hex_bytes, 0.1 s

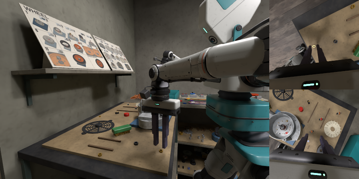R 169 90 1016, -37 93 2, 4 0 100, 54. L 88 254 446, 0 100 0, -81 0 59, 23. Base. Camera 1153, 0 11 99, 100 3 0

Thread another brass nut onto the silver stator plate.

8008008008008008009378027F77F9800800800D1A800800800
